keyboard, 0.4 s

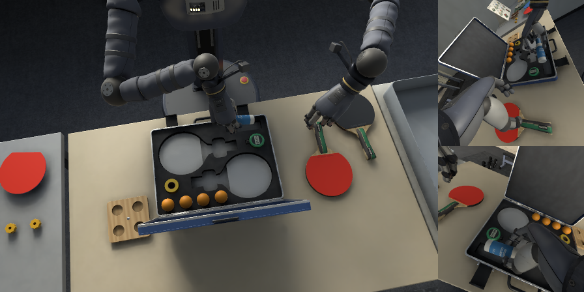R 33 1034 523, 29 94 16, 14 13 -98, 24, tips 15 25 124, 23 64 125, 6 66 125, -10 42 56, -22 42 51. L 280 965 497, 0 100 0, 80 0 61, 55, tips 15 -12 124, 24 -82 126, 6 -82 126, -10 -40 66, -22 -39 60. Base. Camera 1138, -2 92 39, 100 2 0

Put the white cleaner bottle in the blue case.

R> d19 f29 w9 i1 e1 l4 x15
